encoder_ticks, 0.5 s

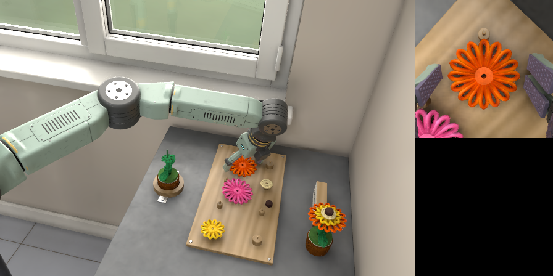R joints -47 98 103 54 95 97 -124, 812 318 31, -18 34 -92, 88 47 0, 97. Torso joints 566. Base. Camera 664 -531 822, 4 77 -64, 100 -2 4
1517,3163,3224,2665,3125,3151,641,97,566,0,0,2048

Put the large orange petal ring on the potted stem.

1517,3163,3224,2665,3125,3151,641,81,566,0,0,2048
